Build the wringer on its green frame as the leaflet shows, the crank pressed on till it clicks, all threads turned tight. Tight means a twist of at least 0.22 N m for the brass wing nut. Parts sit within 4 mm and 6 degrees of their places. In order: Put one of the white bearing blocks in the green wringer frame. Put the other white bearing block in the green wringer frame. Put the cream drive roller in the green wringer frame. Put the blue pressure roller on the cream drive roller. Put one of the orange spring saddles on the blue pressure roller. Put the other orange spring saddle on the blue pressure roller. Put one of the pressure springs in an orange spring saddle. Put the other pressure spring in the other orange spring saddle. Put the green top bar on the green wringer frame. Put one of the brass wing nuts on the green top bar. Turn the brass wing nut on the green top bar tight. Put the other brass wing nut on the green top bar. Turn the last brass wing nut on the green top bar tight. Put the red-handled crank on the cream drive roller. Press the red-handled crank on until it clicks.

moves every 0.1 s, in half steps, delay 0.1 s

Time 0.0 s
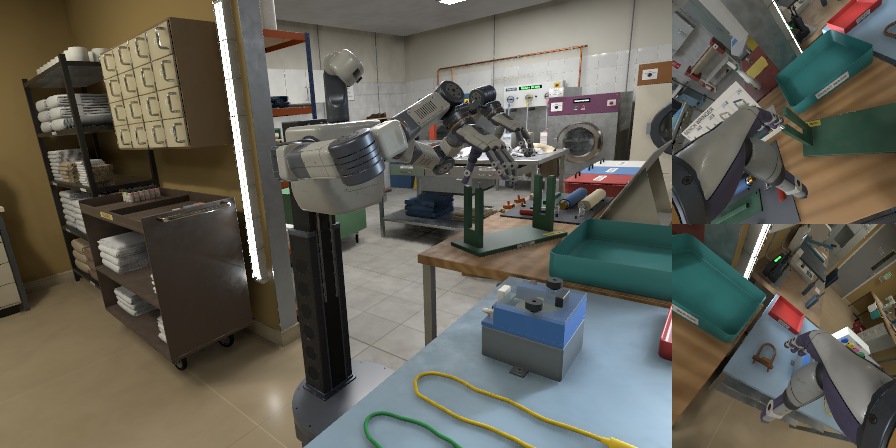C516 R587551490500600500571500429096t515488623i521606624m504606625r487607622l472604602e507527457 L645548597500600500429500571096t515512623i521394624m504394625r487393622l472396602e603558666

hold
R500494500 L500494500
R500480500e500480500 L500480500e500480500
R500462500e500462500 L500464500e500464500
R500452500e500454500 L500452500e500454500
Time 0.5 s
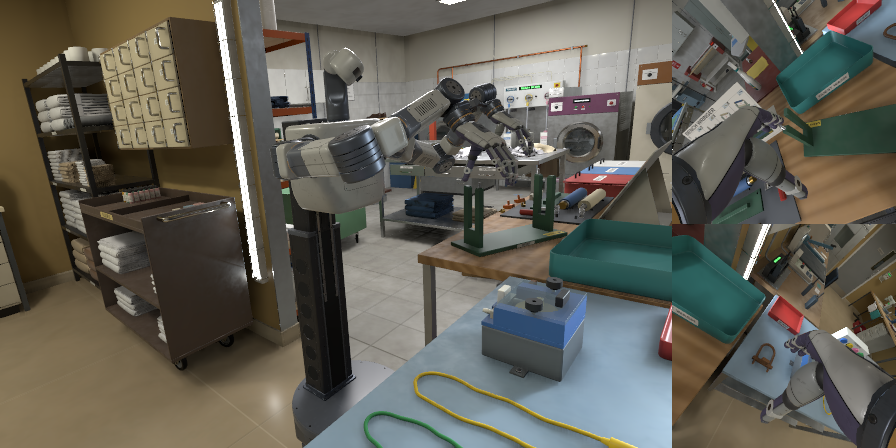C516 R587548490500600500571500429096t515488623i521606624m504606625r487607622l472604602e507526457 L645546597500600500429500571096t515512623i521394624m504394625r487393622l472396602e603557666

R499456502e500456500 L498454499e500456500
R500464500e500462500 L500464500e498462499
R500482500e500478500 L500482500
hold
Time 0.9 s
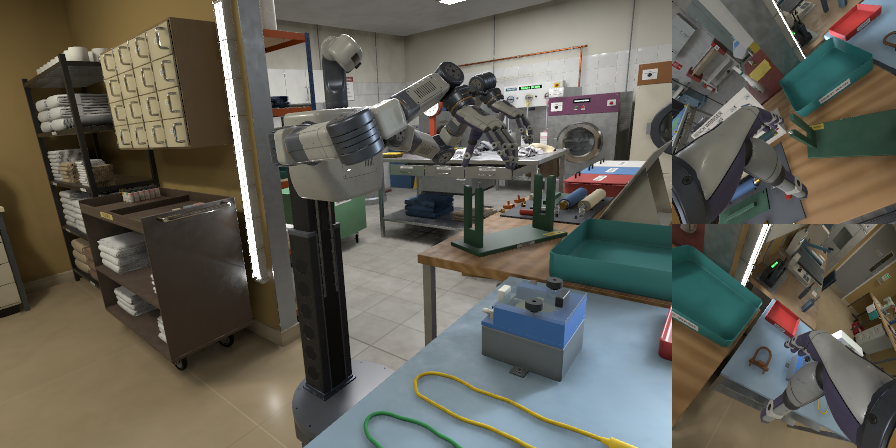C516 R587540490500600500571500429096t515488623i521606624m504606625r487607622l472604602e507517457 L644537597500600500429500571096t515512623i521394624m504394625r487393622l472396602e603548666

hold
hold
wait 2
Li499500500m500504500
Li498500500m500524497r500516501l500505502
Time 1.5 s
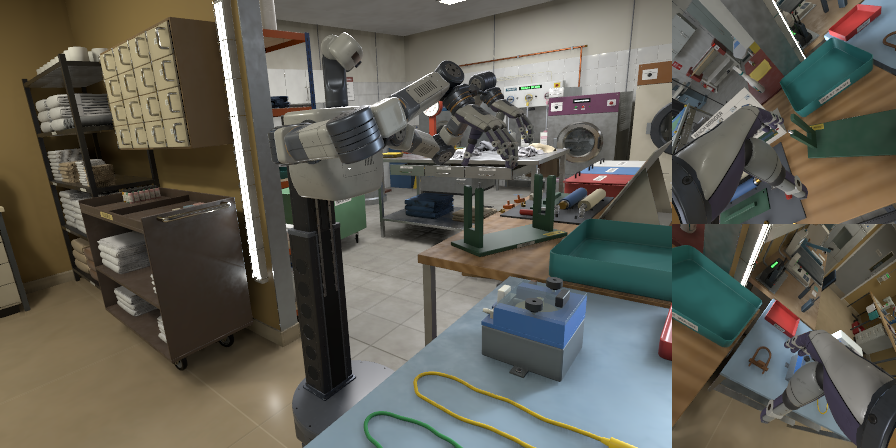C516 R587540490500600500571500429096t515488623i521606624m504606625r487607622l472604602e507516457 L644537597500600500429500571096t515512623i521394624m504394625r487393622l472396602e603547666

Li496500500m501550480r500543492l502529507
Li495500500m502554456r502562465l506558491
Lm502534457r503547448l507558463
Lm501512474l505532455
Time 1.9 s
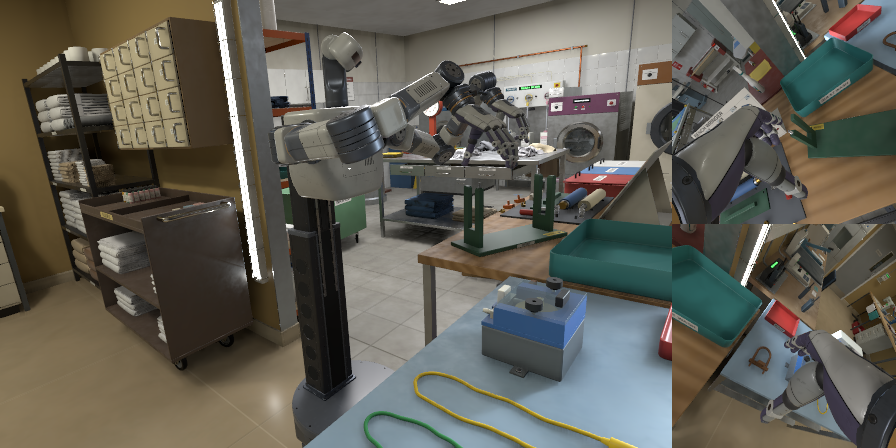C516 R587540490500600500571500429096t515488623i521606624m504606625r487607622l472604602e507516457 L644537597500600500429500571078t515512623i517394624m505444604r488439611l474429608e603547666

Ll501507467
Lm500501495l500500490
Lr500500495l500500495
B500504500
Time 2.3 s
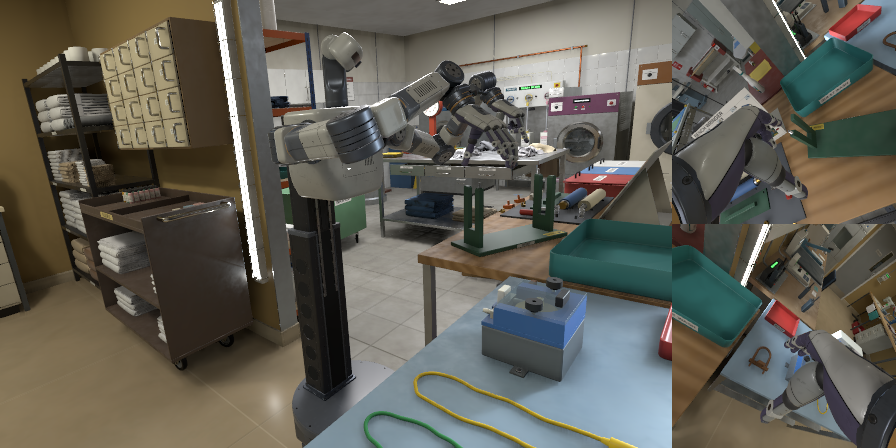C516 R587540490500600500571500429096t515488623i521606624m504606625r487607622l472604602e507516457 L644537597500600500429500571071t515512623i515396624m506456577r490460570l479462562e603547666

Lr500500498l500499498 B500511500
Lr500500499 B500521501
B499531501
B499541501
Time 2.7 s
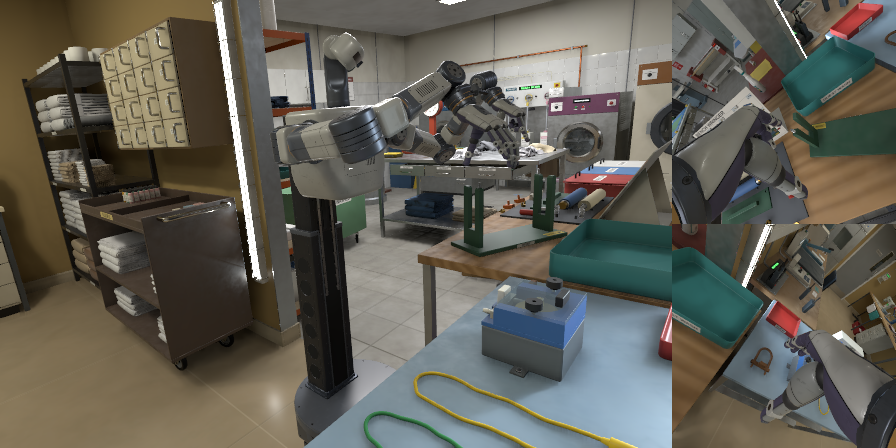C516 R589540492500600500571500429096t515488623i521606624m504606625r487607622l472604602e510516460 L647537599501600500429500571071t515512623i515396624m506456575r490460566l478461560e605547669

B500549501
B500555501
B499561501
L502500501 B499565502
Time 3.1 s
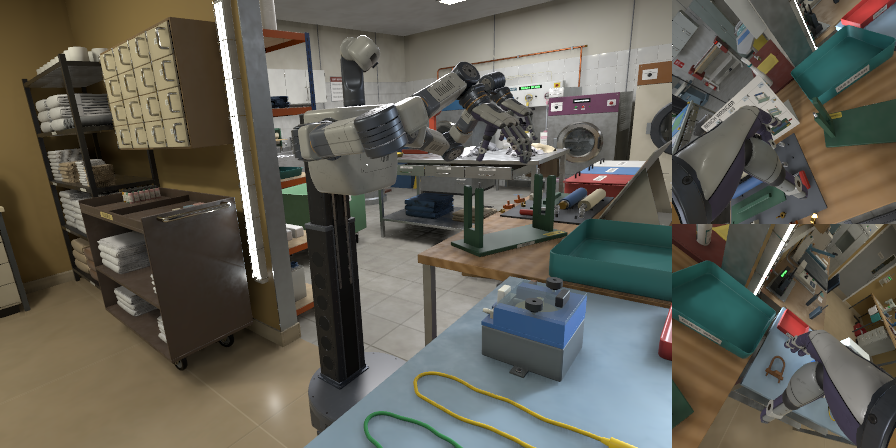C516 R604540507500600500571500430096t515488623i521606624m504606625r487607622l472604602e524516474 L661537614500600500429500570071t515512623i515396624m506456575r490460566l479461560e619547684

B500568502
B500571502
B500571501
B500571502
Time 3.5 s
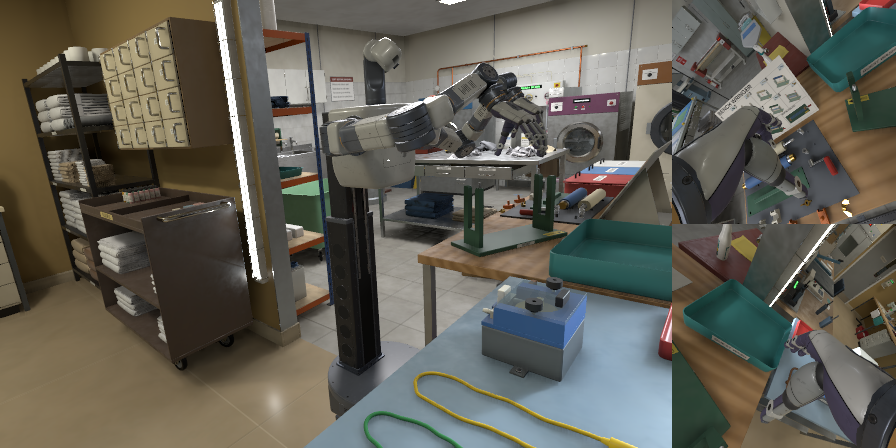C516 R624540528500600500571500430096t515488623i521606624m504606625r487607622l472604602e545516494 L681537636500600500429500570071t515512623i515396624m506456575r490460566l479461560e638547705

B499568502
B500565502
B501560501
B500553501
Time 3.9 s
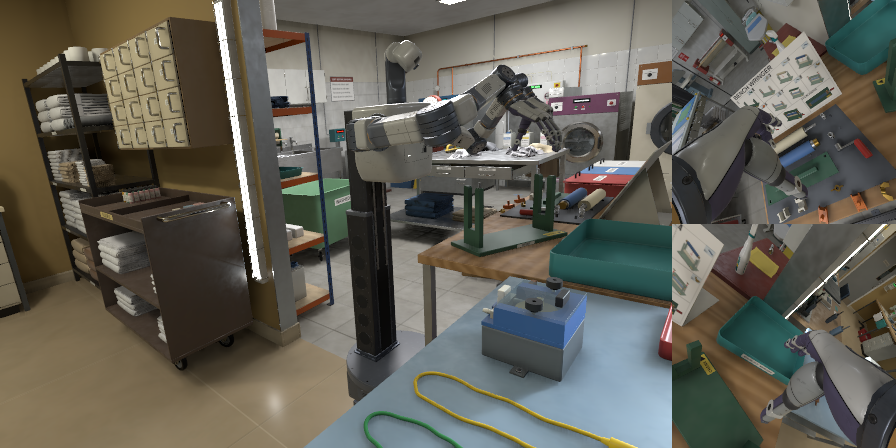C516 R645540550500600500572500430096t515488623i521606624m504606625r487607622l472604602e566516515 L701537658500600500428500570071t515512623i515396624m506456575r490460566l479461560e658547726

B499545501
B500537501
B501529501
B500520500
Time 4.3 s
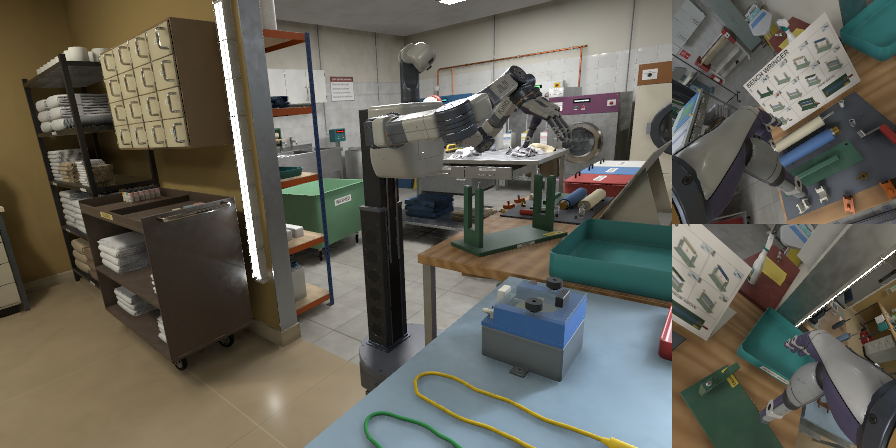C516 R659540564500600500572500431096t515488623i521606624m504606625r487607622l472604602e580516530 L715537673500600500428500570071t515512623i515396624m506456575r490460566l479461560e672547741

B500510500
hold
hold
hold
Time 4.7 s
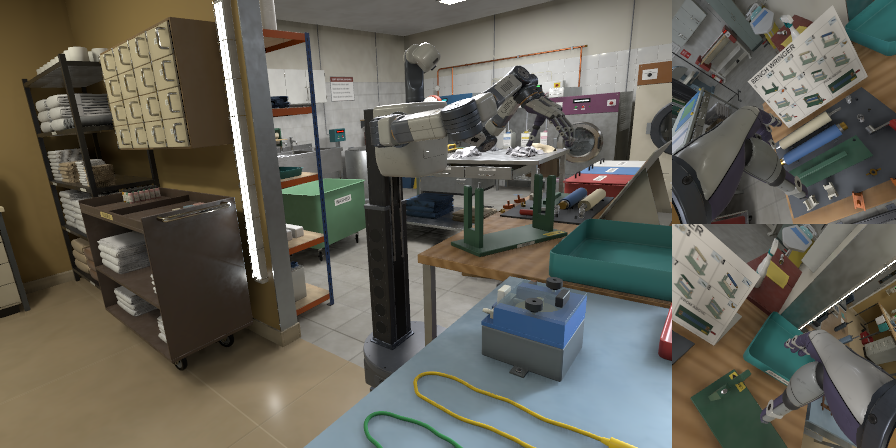C516 R663540568500600500572500431096t515488623i521606624m504606625r487607622l472604602e584516533 L719537676500600500428500569071t515512623i515396624m506456575r490460566l479461560e676547745

hold
hold
hold
hold
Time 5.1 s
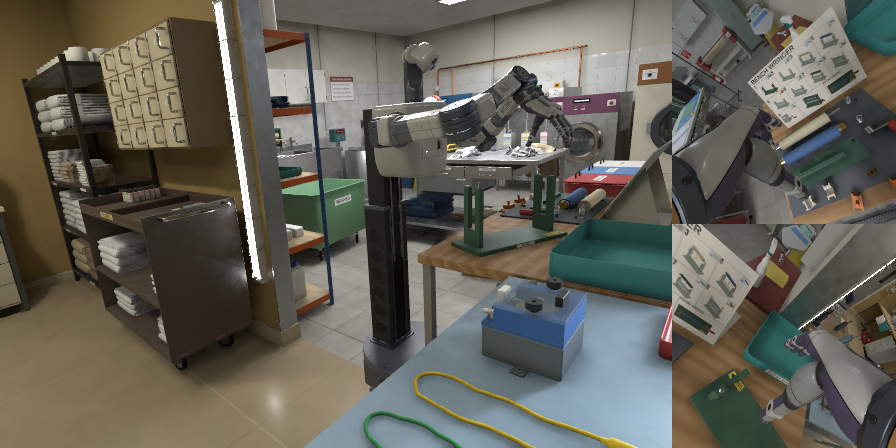C516 R663540568500600500572500431096t515488623i521606624m504606625r487607622l472604602e584516533 L719537676500600500428500569071t515512623i515396624m506456575r490460566l479461560e675547745

hold
R469498471e454478477 L508534523491496510500t500492501i500508501
R439496442 L520570549481494517500t500488501i500512501
R421494424 L524592565475492524500t500486501i500511500e440598500
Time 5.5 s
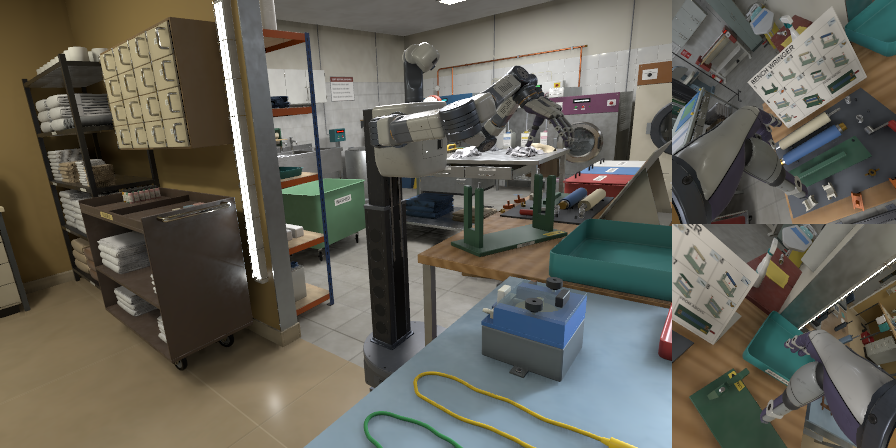C516 R661540566500600500572500431096t515488623i521606624m504606625r487607622l472604602e581515532 L719539677498600498427500569068t515510624i515399625m506456575r490460566l479461560e674550744

R419496426 L522588564475492522500t500487500e436576505
R421496426 L523590567475492522500t500487500i500508499e442564501
R423496427 L524590565475492522500t500487500i500512500
R425498427 L524590563475492522500t500490500i500512500
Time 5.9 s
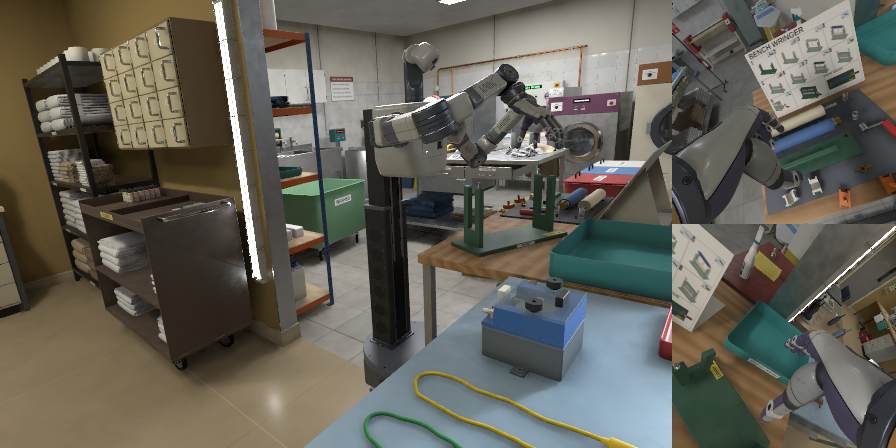C516 R645539551500600500572500431096t515488623i521606624m504606625r487607622l472604602e561515524 L723557690483596479424501565044t515493624i515412625m506456575r490460566l479461560e662568744

R423496425 L524590563475492522500t501487499i501512499m500500499r500500499l500500499
R423496427 L522590562476492520500t500499500i500503500m500500499r500499500l501500500
R423496427 L522590562474492520500t500493499i500509499
R423496427 L522592562474492520500t499503500i499498500m500500501r500500501
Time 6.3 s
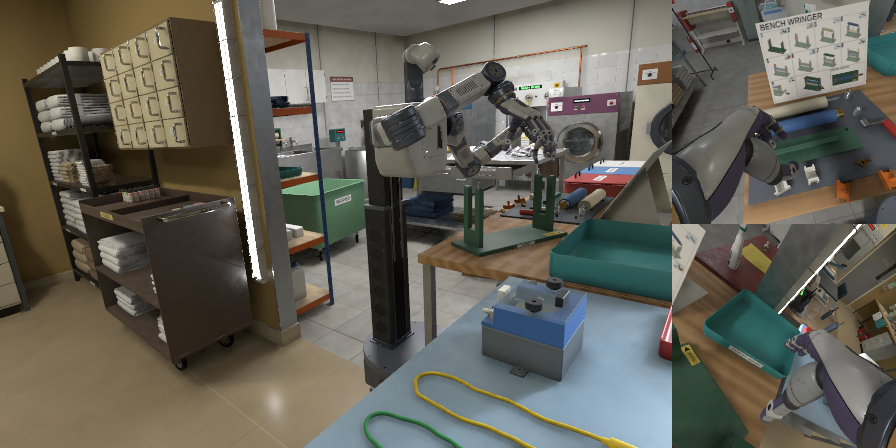C516 R630538536500600500572500431096t515488623i521606624m504606625r487607622l472604602e540518521 L728575702470587461420500560024t516480624i516426625m506456574r490460565l479461559e655577741

R423496425 L524592565474492520500m500500501
R425496427 L524590563474492518500
R423496427 L521586560474492518500
R423496427 L513556537485494510500
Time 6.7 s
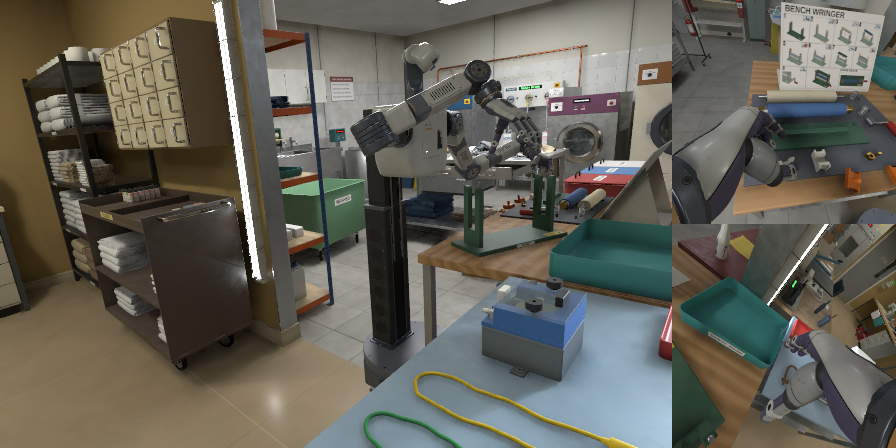C516 R614537521500600500572500431096t515488623i521606624m504606625r487607622l472604602e520520523 L732593714462573443417500556027t515482624i515424625m506456575r490460566l479461560e655579739

R428496430 L505522514
R451498453
hold
hold
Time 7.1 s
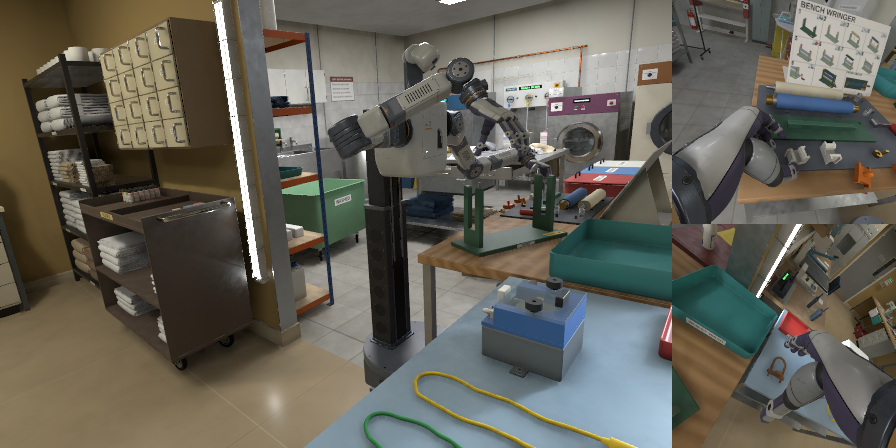C516 R601537508500600500572500431096t515488623i521606624m504606625r487607622l472604602e506521528 L733600719460567437416500554027t515483624i515424625m506456575r490460566l479461560e657578738

L501502502499500502500
hold
L500500500
hold
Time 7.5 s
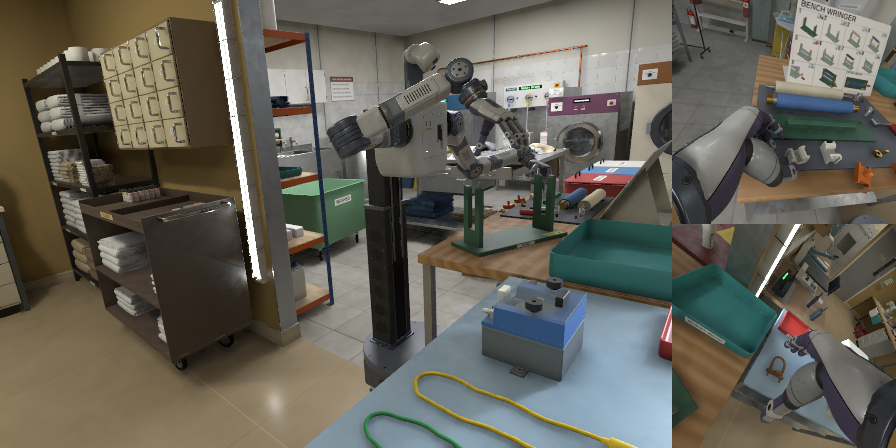C516 R601537508500600500572500431096t515488623i521606624m504606625r487607622l472604602e506521528 L733600719460567437416500554027t515483624i515424625m506456575r490460566l479461560e657578738

hold
hold
hold
hold
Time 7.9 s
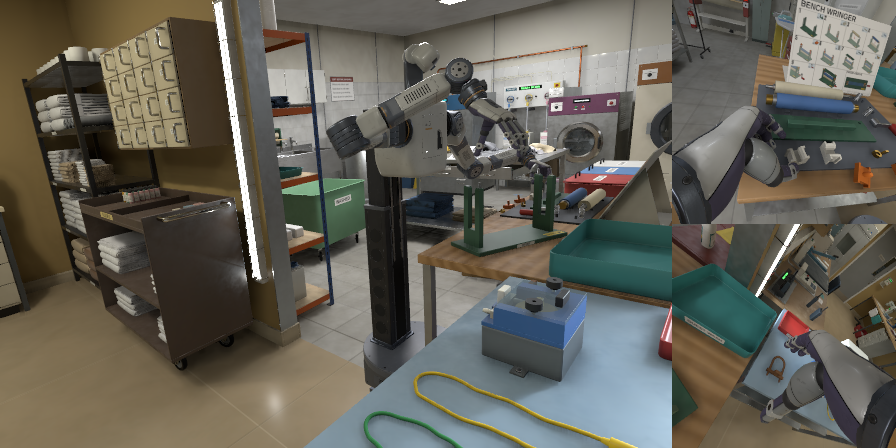C516 R601537508500600500572500431096t515488623i521606624m504606625r487607622l472604602e506521528 L733600719460567437416500554027t515483624i515424625m506456575r490460566l479461560e657578738

L502498501
hold
hold
hold
L496522493
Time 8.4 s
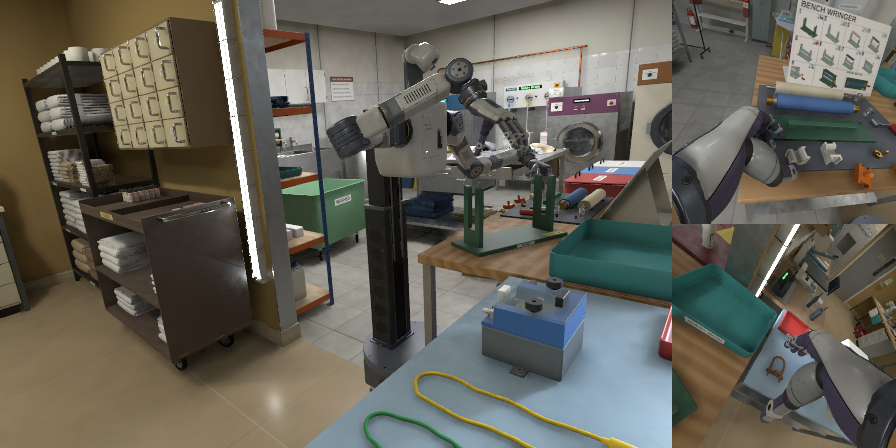C516 R601537508500600500572500431096t515488623i521606624m504606625r487607622l472604602e506521528 L734600719460567437416500554027t515483624i515424625m506456575r490460566l479461560e658578738

L492540485501498498500
L490546483
L492540485
L493534488
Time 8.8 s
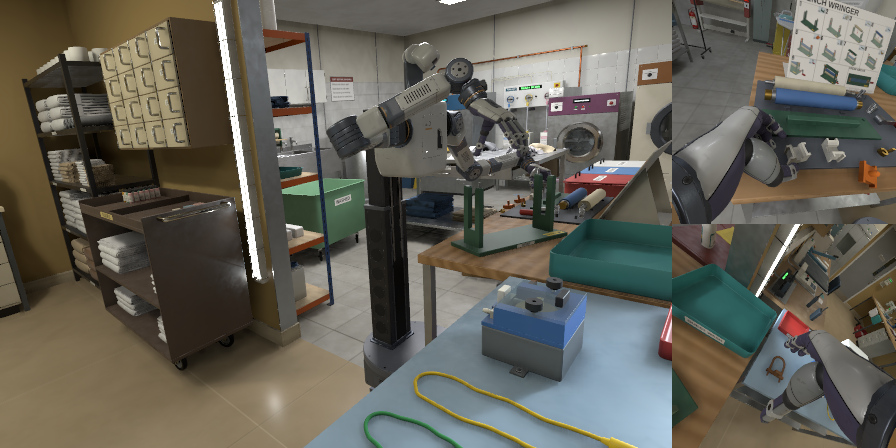C516 R601537508500600500572500431096t515488623i521606624m504606625r487607622l472604602e506521528 L733606716461567437415500553027t515483624i515424625m506456575r490460566l479461560e655581736

L494528490
L495516495
hold
hold
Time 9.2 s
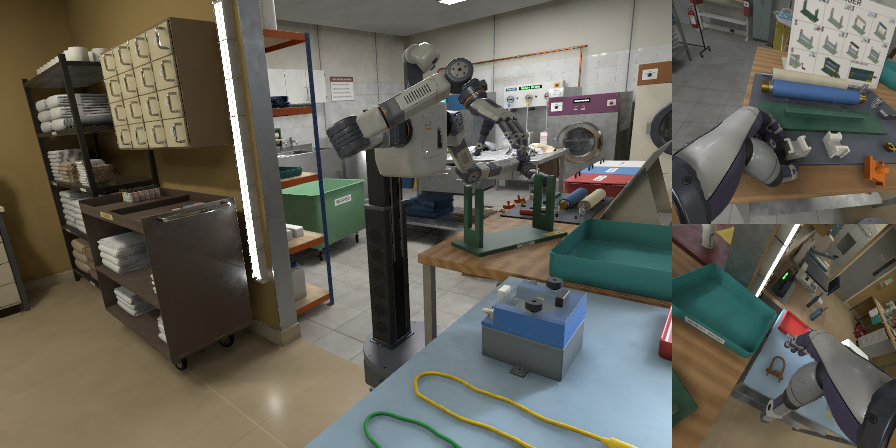C516 R601537508500600500572500431096t515488623i521606624m504606625r487607622l472604602e506521528 L731611714461567437415500553027t515483624i515424625m506456575r490460566l479461560e654583735

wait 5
Lt500495500i500504500
hold
Li500504500
Lt500496500i500504500
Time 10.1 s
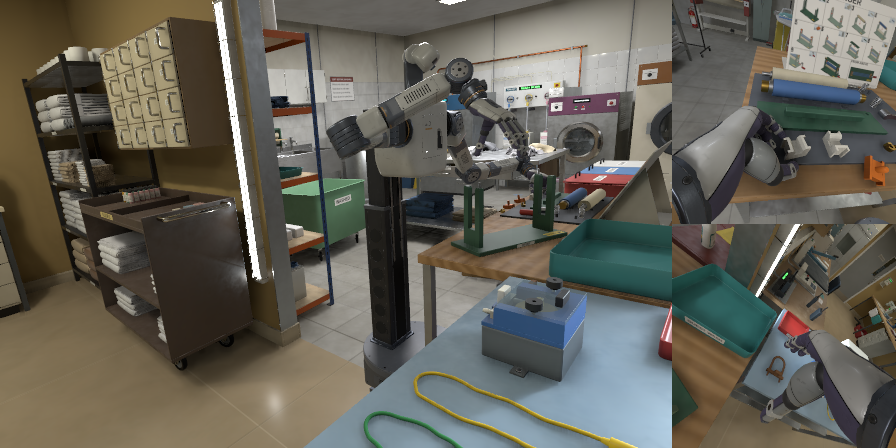C516 R601537508500600500572500431096t515488623i521606624m504606625r487607622l472604602e506521528 L731611714461567437415500553023t515479624i515427625m506456575r490460566l479461560e654583735

hold
Lt500497500i500503500
Lt500497500i500503500
Lt500497500i500503500
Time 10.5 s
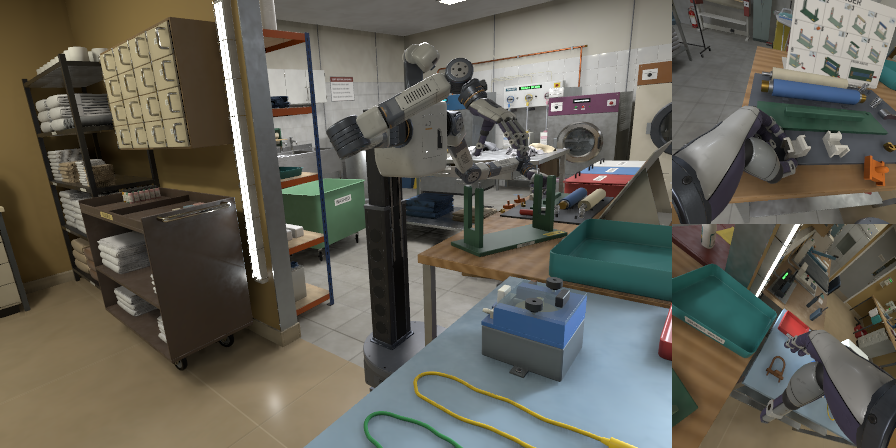C516 R601537508500600500572500431096t515488623i521606624m504606625r487607622l472604602e506521528 L731611714461567437415500553017t515475624i515430625m506456574r490460566l479461560e654583735

Lt500497500i500503500
Lt500497500i500503500
Lt500497500i500503500
Lt500496500i500504500
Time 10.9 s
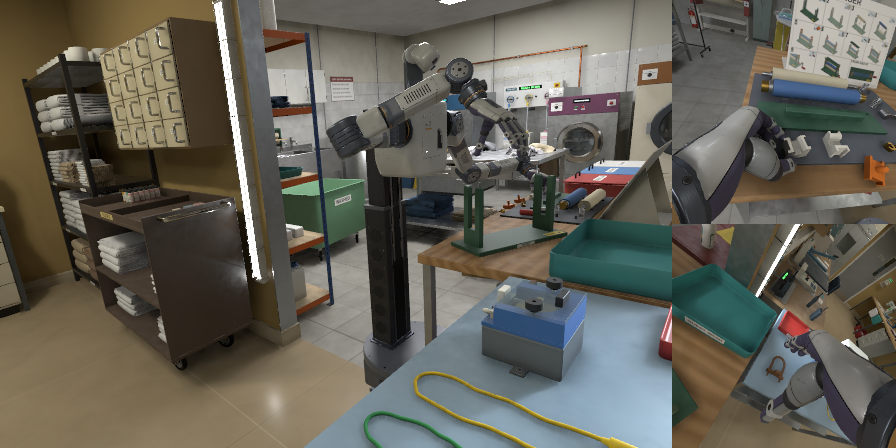C516 R601537508500600500572500431096t515488623i521606624m504606625r487607622l472604602e506521528 L731611714461567437415500553012t515472624i516433625m506456574r490460566l479461560e654583735

Lt500494499i500506499m500500499r500500499l500500499
Lt501487496i502513496m500500497r500500497l500500497
Lt502480493i503520493
Lm500500497r500500497l501500497
L500492500t502480493i503520493m500500497r500500497l501500497
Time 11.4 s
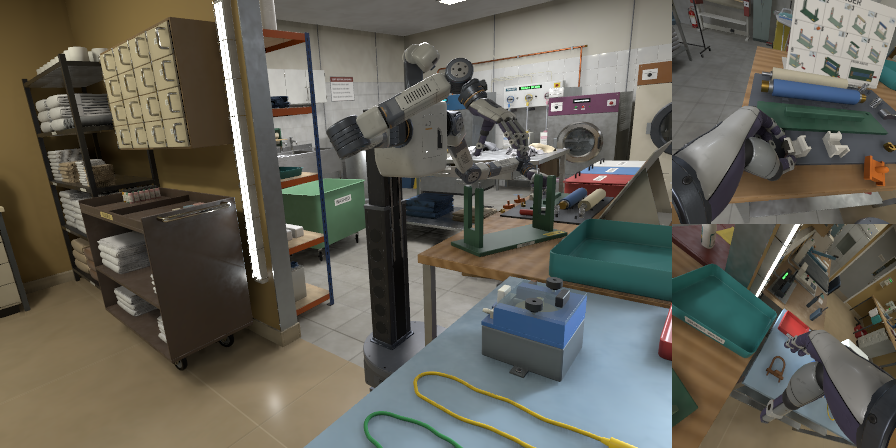C516 R601537508500600500572500431096t515488623i521606624m504606625r487607622l472604602e506521528 L731611714461567437415500553009t515470624i516435625m506456572r490460564l479461557e654583735

L500480500m500500497
L500464500m500500497r500500497l500500498
L500448500m500500497r500500497l500500498
L498450499
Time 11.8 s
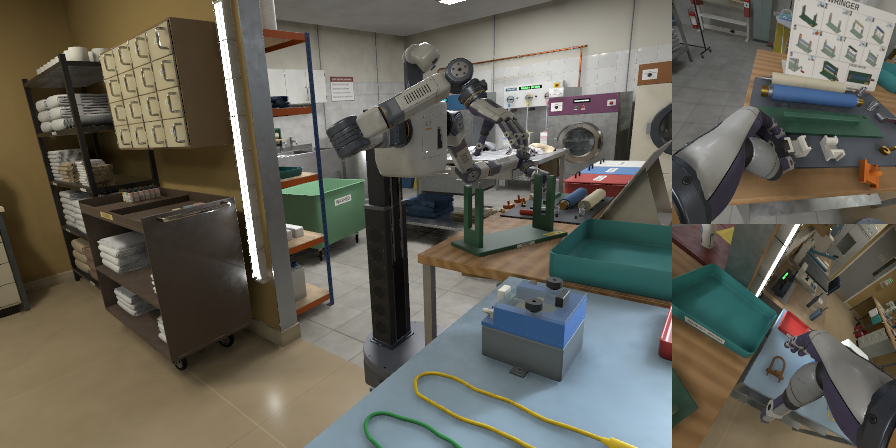C516 R601537508500600500572500431096t515488623i521606624m504606625r487607622l472604602e506521528 L731606714461567437415500553009t515470624i516435625m506456568r491460560l479461554e654583735

L500472500m500500497r499499498l500499498
L500492500
Lm500500497r499499498
hold
L501494498500498500500m500499498r500499499l500499499
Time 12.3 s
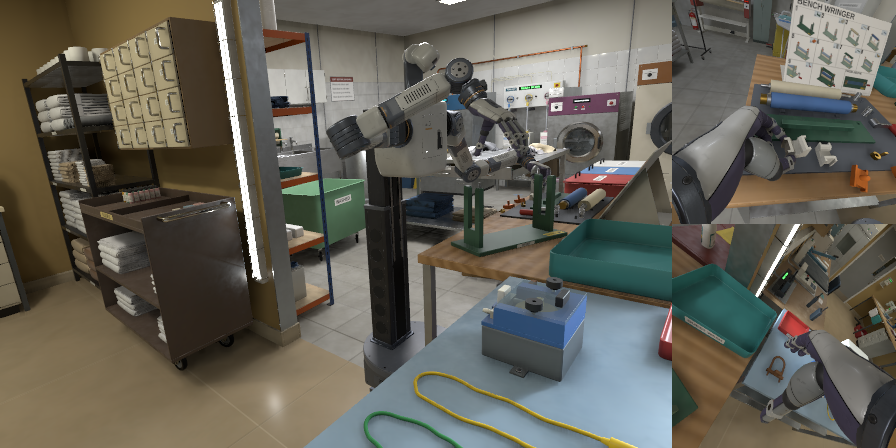C516 R601537508500600500572500431096t515488623i521606624m504606625r487607622l472604602e506521528 L731601714461567437415500553009t515470624i516435625m506456564r490459557l479460552e654582736

L506458485499486502500
L512418470499470502500
L515394461500462500500r500498499
L516390457500462500500
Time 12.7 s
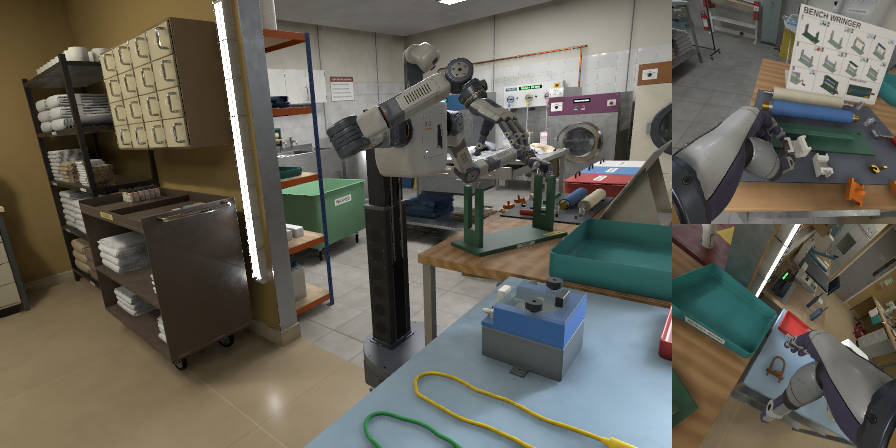C516 R601537508500600500572500431096t515488623i521606624m504606625r487607622l472604602e506521528 L733593712467567434411500545010t515470624i516435625m506455562r490459557l478459551e652583736

L516390457500462500500
L518390457498462499500
L517392459498460499500
L516392459498462501500
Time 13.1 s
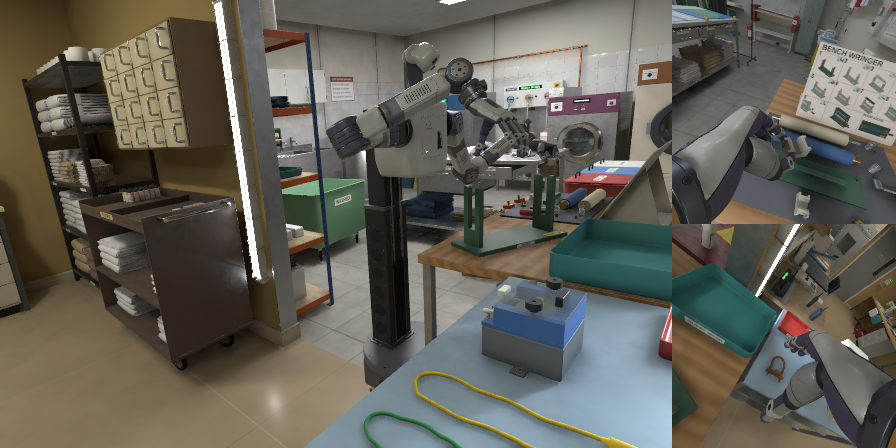C516 R601537508500600500572500431096t515488623i521606624m504606625r487607622l472604602e506521528 L737571703486567427402500519010t515470624i516435625m506455562r490457556l478459551e651584736

L516390457499462502500
L515398461499464502500
L509434474498476499500
L503474488
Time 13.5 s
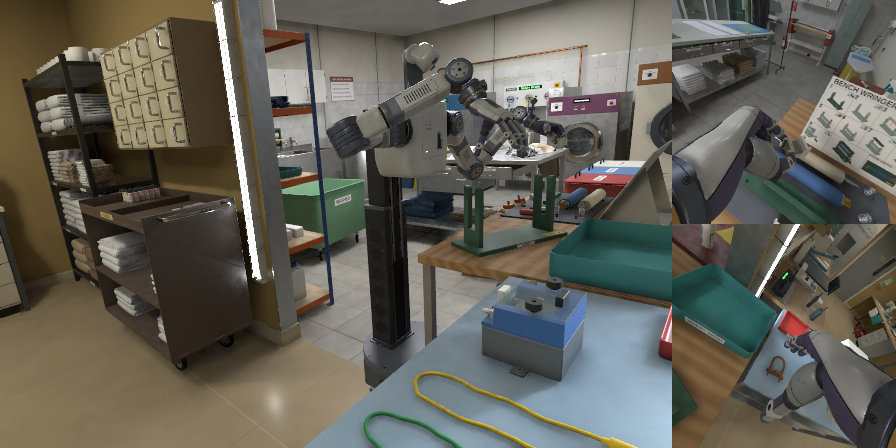C516 R601537508500600500572500431096t515488623i521606624m504606625r487607622l472604602e506521528 L741549694505567426400499493010t515470624i516435625m506455562r490457556l478459551e658578737

Lt503480494l500499500
hold
hold
hold
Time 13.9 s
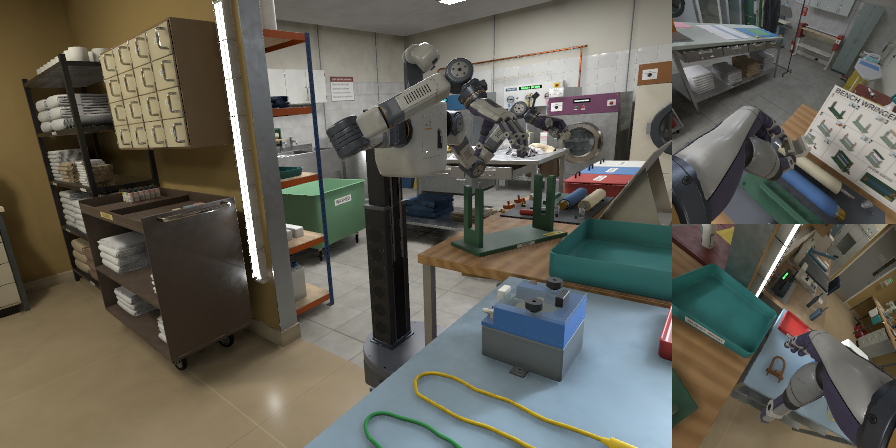C516 R601537508500600500572500431096t515488623i521606624m504606625r487607622l472604602e506521528 L741546693508566426401500489010t515470624i516435625m506455562r490457556l478458551e660577737

L500500500
B500495500
B500488500
B499478501
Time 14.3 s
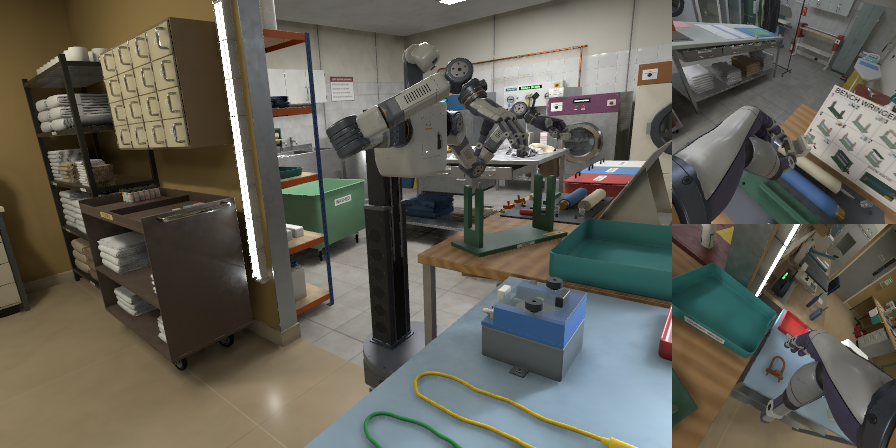C516 R600536507500600500572500431096t515488623i521606624m504606625r487607622l472604602e506521527 L741546692508566425401499489010t516470624i516435625m506455562r490457556l478458551e659577737

B499470501
B500461501
B500454501
B500446501
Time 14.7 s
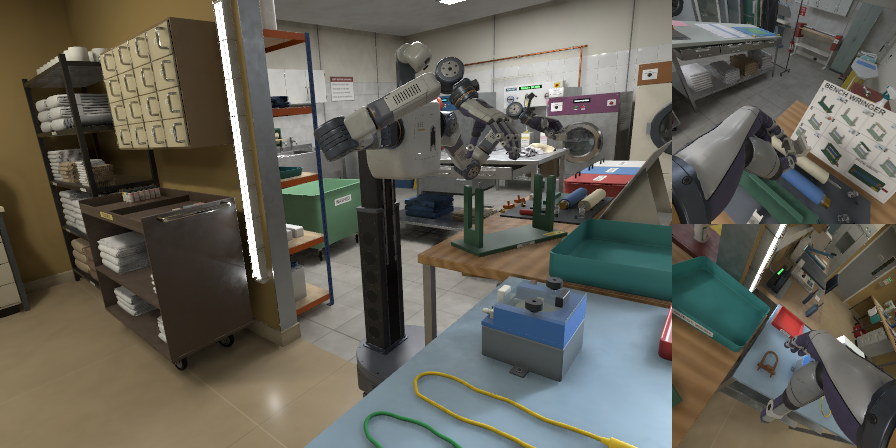C516 R591537498500600500572500431096t515488623i521606624m504606625r487607622l472604602e498521519 L731546683508566425401500489010t516470624i516435625m506455562r490457556l478458551e651577729

B499441501
B499437501
B500432501
L500500500 B499429501
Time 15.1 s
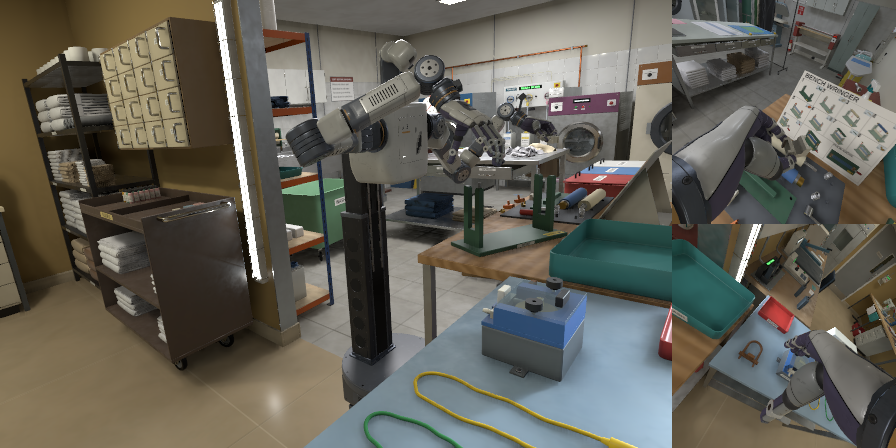C516 R573537480500600500572500431096t515488623i521606624m504606625r487607622l472604602e481521501 L713546665509566426401500488010t516470624i516435625m506455562r490457556l478458551e634577712

B499427502
B499428502
B499428502
B499429501
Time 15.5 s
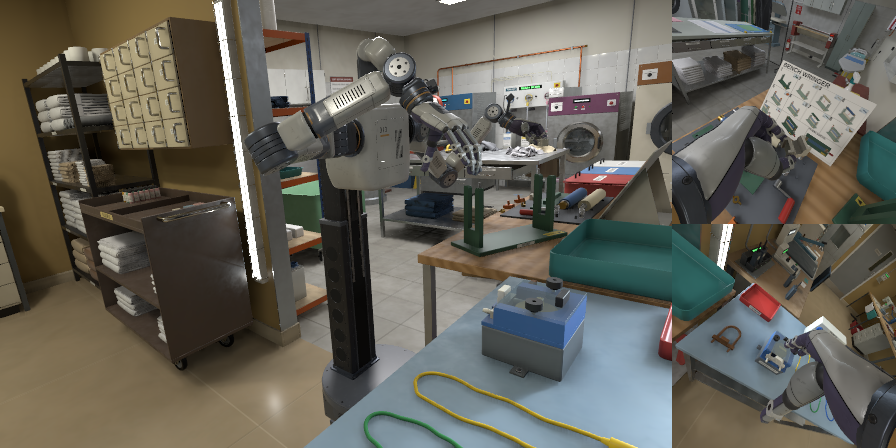C516 R553537458500600500573500431096t515488623i521606624m504606625r487607622l472604602e461521480 L692546644509566426401500488010t516470624i516435625m506455562r490457556l478458551e612577690

B499432501
B499436501
B499441501
B499448501
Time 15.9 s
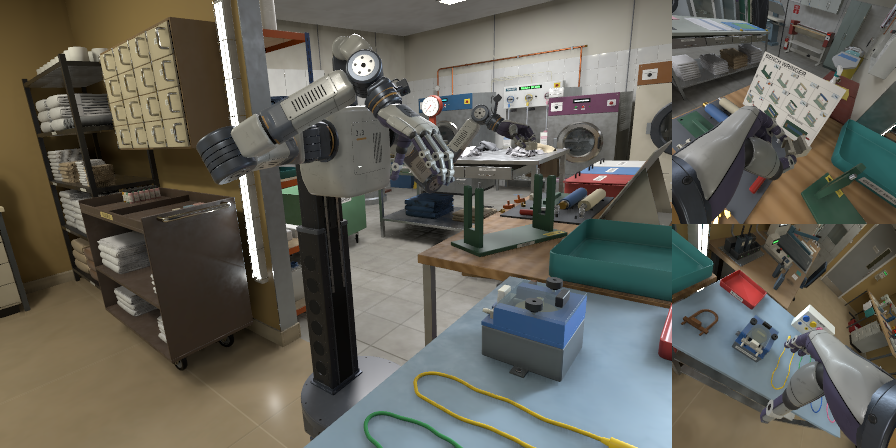C516 R534537437500600500573500432096t515488623i521606624m504606625r487607622l472604602e441521458 L672546624509566426401500487010t516470624i516435625m506455562r490457556l478458551e592577670

B499455501
R503498503 B499463501
B499470501
B500479501
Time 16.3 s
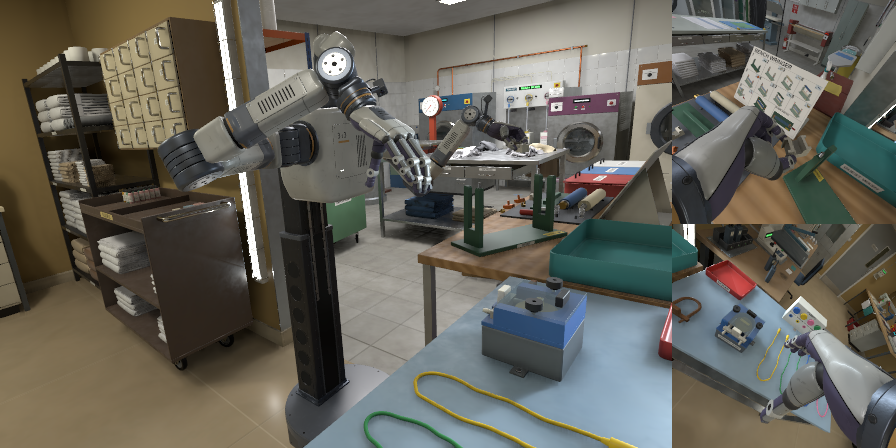C516 R521537424500600500573500432096t515488623i521606624m504606625r487607622l472604602e428521444 L659546612510566426401500487010t516470624i516435625m506455562r490457556l478458551e578577656

B500488500
hold
hold
Lt504480493i502520493
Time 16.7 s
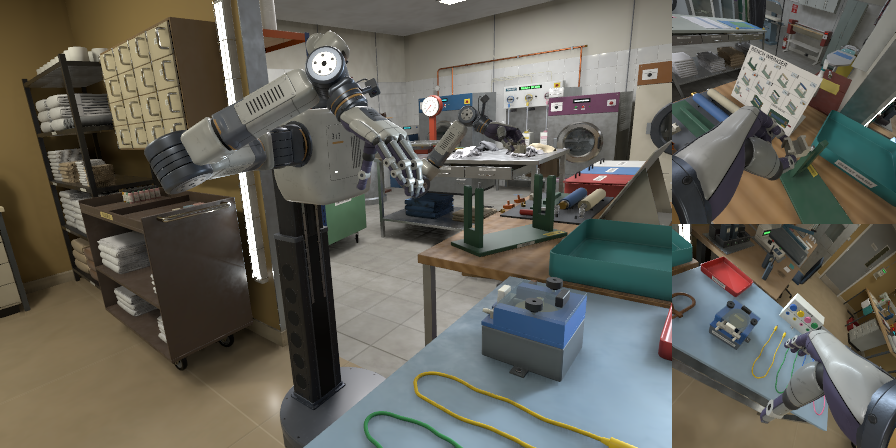C516 R518537421500600500573500432096t515488623i521606624m504606625r487607622l472604602e424521440 L656546609510566426401500487010t516470624i516435625m506455562r490457556l478458551e573577652

hold
hold
L507514458500488500500
L519530422500476500500
